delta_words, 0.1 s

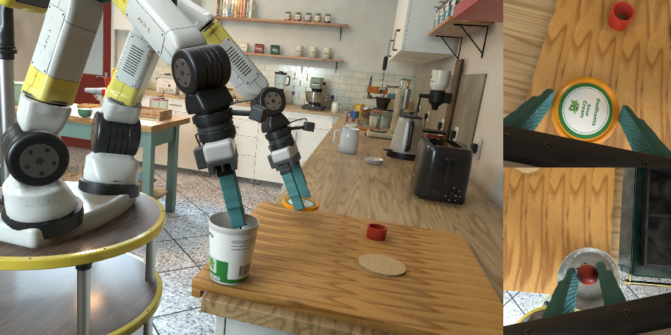R -2 258 716, 30 95 1, 2 0 -100, 30. L 159 320 1054, 42 90 -12, -27 0 -96, 97. Camera 393, 2 23 97, 100 -9 0

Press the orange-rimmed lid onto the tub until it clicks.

R down 27 near 1 tipaway 0 close 1 L right 1 up 44 tipaway 0 close 13
